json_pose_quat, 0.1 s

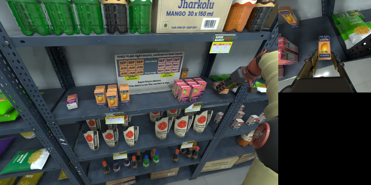R 550 -431 57, 57 -16 -81, -24 -97 2, 45. Base. Head -10 32. Camera 64 171 398, 83 -15 -53, -17 -98 0
{"arm": {"position": [0.550, -0.431, 0.057], "rotation": [0.046, 0.944, -0.110, 0.308], "gripper": 0.045}, "base": [0.000, 0.000, 0.000], "head": [-0.174, 0.559]}

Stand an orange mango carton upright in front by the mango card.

{"arm": {"position": [0.549, -0.425, 0.069], "rotation": [0.053, 0.943, -0.097, 0.315], "gripper": 0.036}, "head": [-0.176, 0.561]}
